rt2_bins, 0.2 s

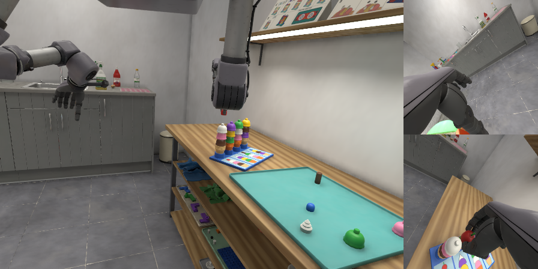R 498 -269 1022, 0 1 -100, 100 0 0, 22, tips 15 26 125, 22 64 126, 5 63 126, -12 41 60, -27 39 54. L 312 333 1008, 9 21 -97, -76 -61 -21, 96, tips 15 12 123, 26 -105 124, 5 -106 125, -16 -106 122, -40 -102 103. Base. Camera -623 -117 1211, 96 -5 -27, -3 -100 8

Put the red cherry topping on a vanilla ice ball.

0 129 128 112 128 128 128 236 128 128 128 128 128 128 128 128 128 128 128 128 128 128 128 128 128 128 128 128 128 0 128 128 128 128 128 128 128 128 128 128 128 128 128 128 128 128 128 128
